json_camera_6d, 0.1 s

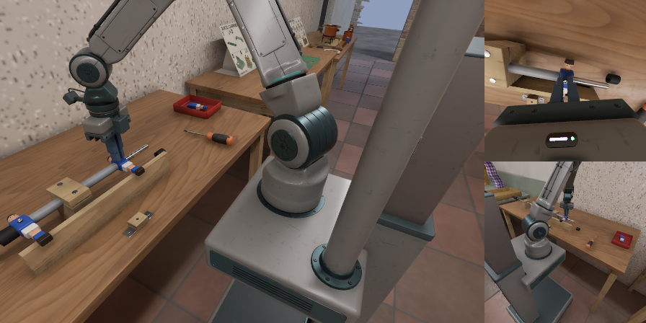R -327 -17 667, -5 81 59, 18 -57 80, 7. Base. Camera 490, 3 -80 -59
{"arm": {"position": [-0.327, -0.017, 0.667], "rotation": [-0.982, -0.144, 0.121, 0.183, -0.569, 0.802], "gripper": 0.007}, "base": [0.000, 0.000, 0.000]}

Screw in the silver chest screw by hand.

{"arm": {"position": [-0.326, -0.017, 0.668], "rotation": [-0.959, -0.198, 0.203, 0.280, -0.554, 0.784], "gripper": 0.005}, "base": [0.000, 0.000, 0.000]}
